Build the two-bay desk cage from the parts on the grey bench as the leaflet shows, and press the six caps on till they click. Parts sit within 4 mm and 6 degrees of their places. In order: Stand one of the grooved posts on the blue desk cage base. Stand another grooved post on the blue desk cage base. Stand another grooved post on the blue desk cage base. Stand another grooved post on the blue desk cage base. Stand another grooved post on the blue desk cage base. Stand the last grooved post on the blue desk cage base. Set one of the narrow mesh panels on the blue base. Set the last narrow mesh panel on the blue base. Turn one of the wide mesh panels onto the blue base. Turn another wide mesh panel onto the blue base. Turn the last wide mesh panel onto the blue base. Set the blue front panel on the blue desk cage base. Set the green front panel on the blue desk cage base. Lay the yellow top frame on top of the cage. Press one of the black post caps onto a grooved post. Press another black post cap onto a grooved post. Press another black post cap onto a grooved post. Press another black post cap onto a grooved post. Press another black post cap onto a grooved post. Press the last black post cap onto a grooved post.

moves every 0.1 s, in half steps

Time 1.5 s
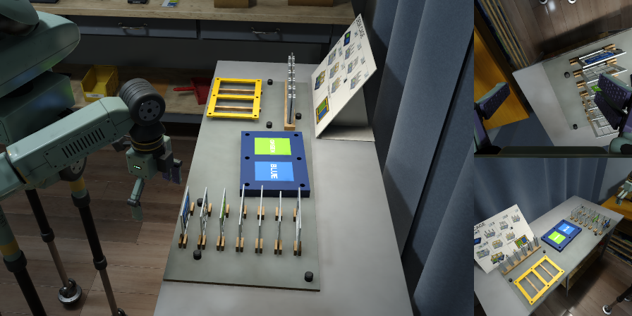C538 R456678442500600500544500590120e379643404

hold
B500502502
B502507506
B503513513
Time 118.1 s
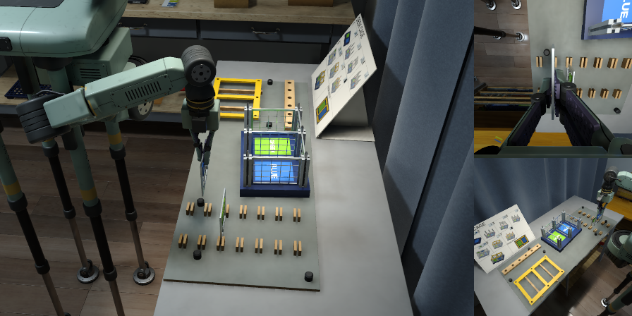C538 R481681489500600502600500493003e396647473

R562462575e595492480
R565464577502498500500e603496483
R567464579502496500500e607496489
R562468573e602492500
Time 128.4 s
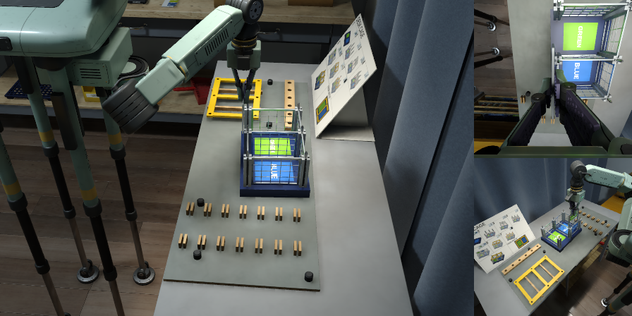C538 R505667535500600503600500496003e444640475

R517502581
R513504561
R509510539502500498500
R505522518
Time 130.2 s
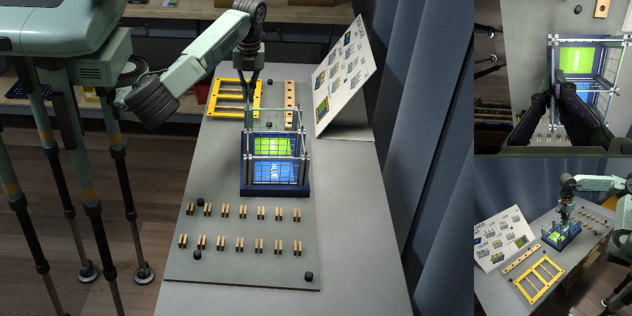C538 R508677549501600505600499498003e453640479

R500510498
R500510500
hold
hold
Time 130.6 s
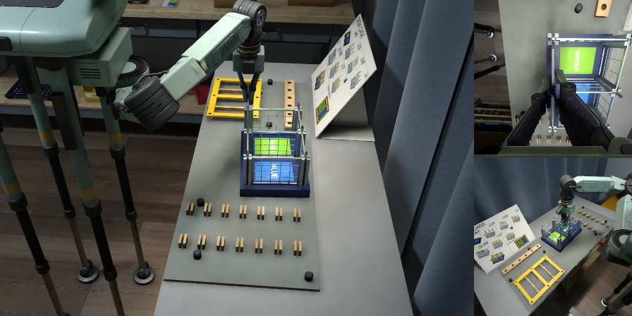C538 R508679549501600505600499498003e453641478

hold
R500516502
R500534502498500500500
R500550502
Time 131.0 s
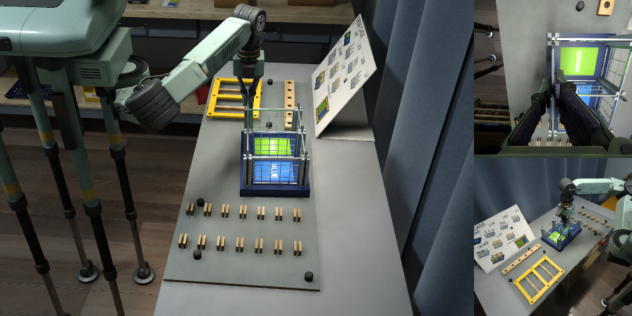C538 R508684550501600504600500498003e454642478

R500562504496500498500e523544488
R500562504e527550488
R500556504496500500500
R500544502
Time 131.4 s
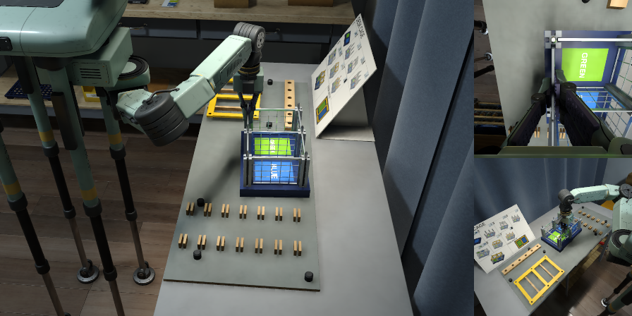C538 R508697550500600501600500498003e458649476

R500534504
R500522502500500498500
R500514500498500498517
R500506500
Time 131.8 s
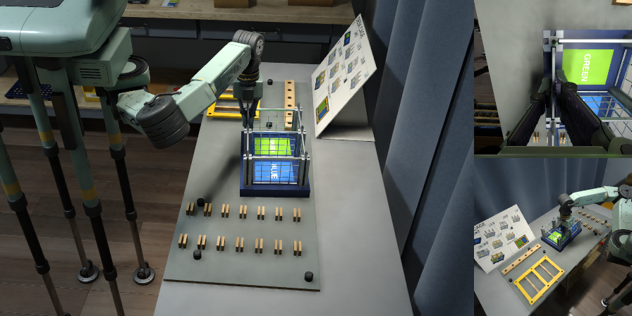C538 R509702551501600500600499498008e459651475

hold
hold
hold
hold
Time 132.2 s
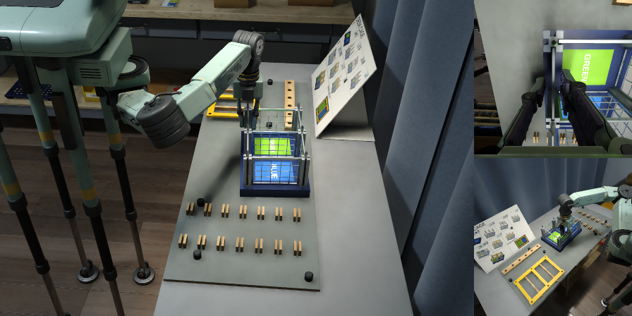C538 R509702551501600500600499498023e459651475

hold
hold
R500484502500502500500
R498464504500504500500
R498444518500510500500
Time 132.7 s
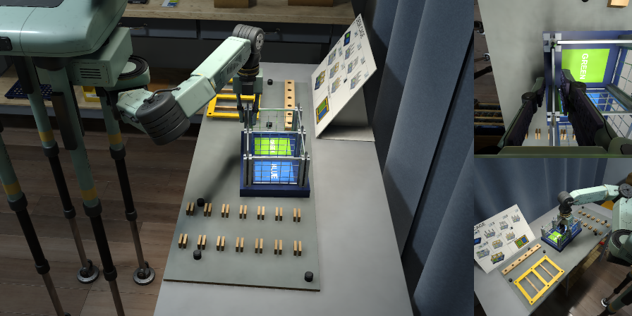C538 R508698551501600500600499496023e459649476

R495434535500520500500
R493444559500536500500e535464539
R491462579500550502514e560480547
R491486589500556502500e575496552
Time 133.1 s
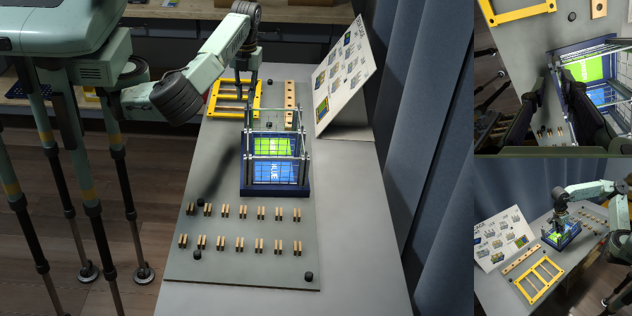C538 R507685566501600499594499465026e466642484

R490500597502558500500e579504560
R488514597502558500500e573504562
R488522599502562500500e578512570
R488528595500560500500e570512572
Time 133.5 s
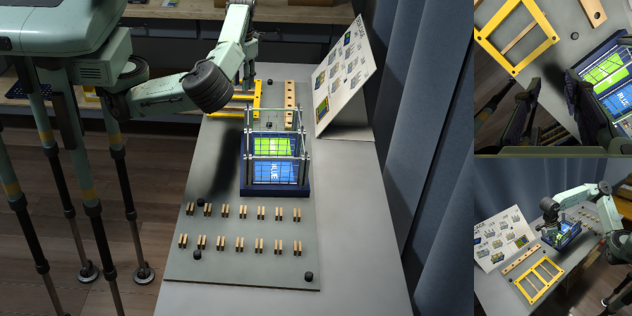C538 R504689587501600499569499428037e483643499

R488532597502560500500e569520579
R488536599502562500500e569530583
R488542597502562500500e557520586
R490550593502558500500e547522584
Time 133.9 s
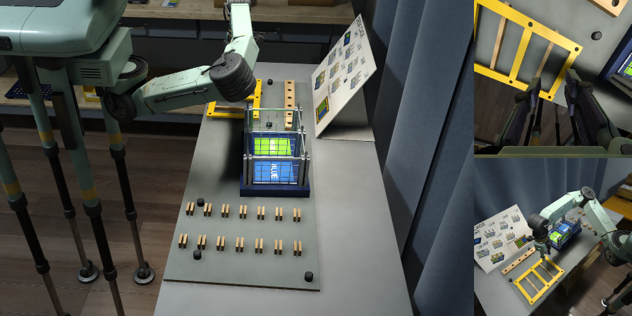C538 R502697609500600499530499405037e498647517

R490556593502556500500e539518583
R491564581502550500500e536532573
R492568567502542498500e533546561
R496566543502528498500e523542538
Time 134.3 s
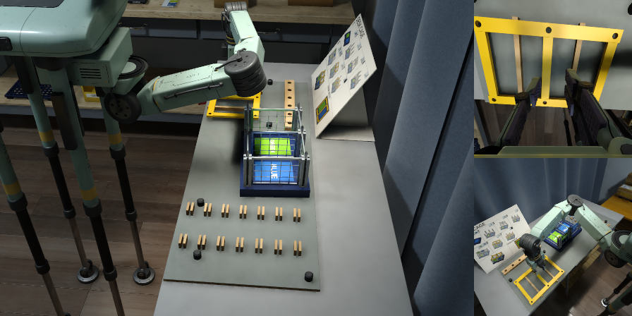C538 R499711625500600499496499400037e506653535

R498558524502516500500e514528519
R501542510502506500500
R500524502502502500500
R500512500
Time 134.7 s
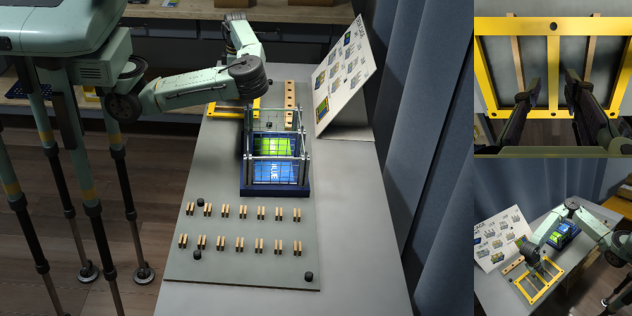C538 R499719628500600500491500400037e508658538

hold
R500500498
hold
hold
hold
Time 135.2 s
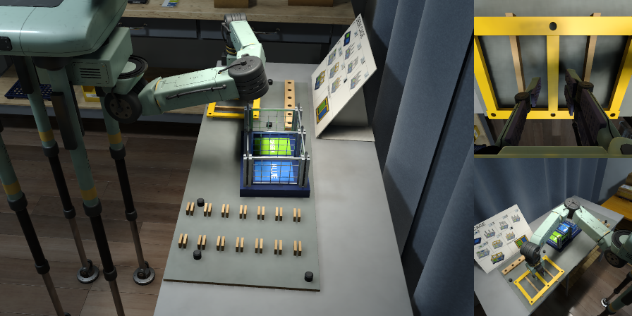C538 R499720627500600500491500400037e508658537

R500510500
R500520500
R500524500
R500522500
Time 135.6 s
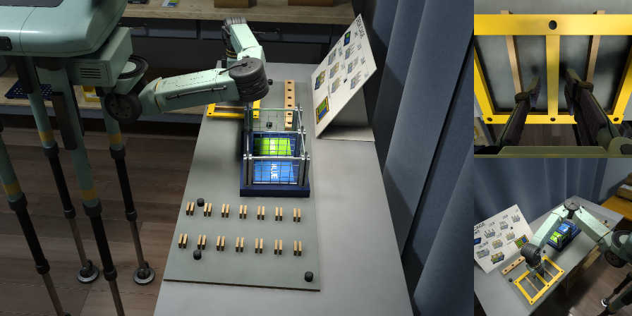C538 R499723627500600500491500400037e509660537

R500514500
R500508500500498500473
R500506500
hold
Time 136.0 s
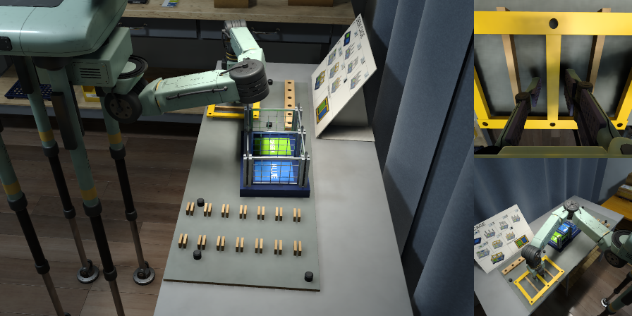C538 R499726627500600500492500400034e509661538

hold
hold
hold
hold
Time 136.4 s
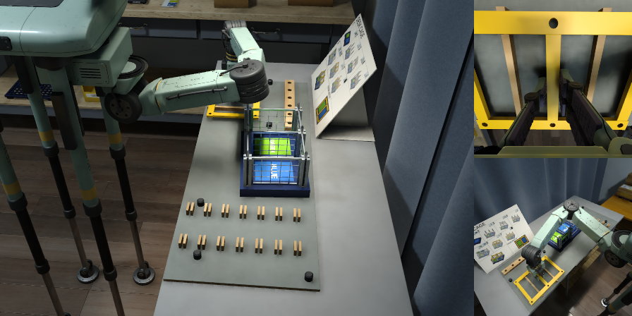C538 R499726627500600500492500400018e509661538

hold
hold
R502488500
R500478500
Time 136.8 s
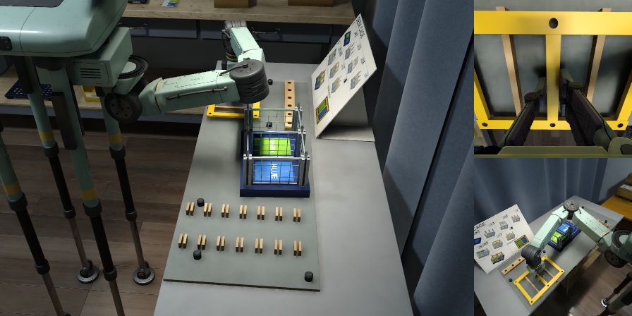C538 R499725627500600500492500400017e509660537

R500470500
R500470500
R500482500
hold
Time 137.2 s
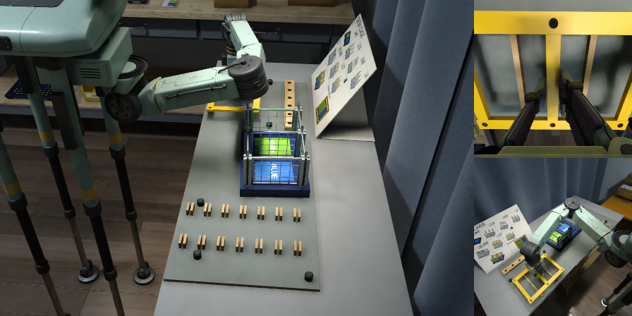C538 R499720627500600500492500400017e508658537

R500498500
hold
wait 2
R500486498
R500466498
